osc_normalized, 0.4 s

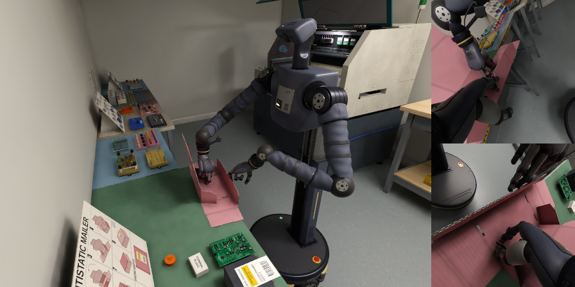R 525 -87 888, 26 -40 -88, -19 87 -45, 16, tips 23 45 122, 22 62 123, 2 91 120, -10 40 67, -21 39 61. L 369 75 908, 1 -2 -100, -67 74 -2, 68, tips 21 -34 125, 27 -130 111, 7 -104 126, -10 -41 66, -21 -39 61. Base. Camera 790 947 1613, -28 -85 -45, -94 34 -5

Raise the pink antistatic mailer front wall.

[0.000, 0.000, 0.000, 0.000, 0.000, 0.000, 0.98, 0.000, 0.000, 0.000, 0.000, 0.000, 0.000, 0.000, 0.000, 0.000, 0.000, 0.000, 0.000, 0.000, 0.000, 0.000, -0.101, 0.097, -0.065, -0.028, -0.024, -0.001, -0.43, 0.000, 0.000, 0.000, 0.000, 0.000, 0.000, 0.000, 0.000, 0.000, 0.000, 0.000, 0.000, 0.000, 0.000, 0.000, 0.000, 0.000, 0.000]
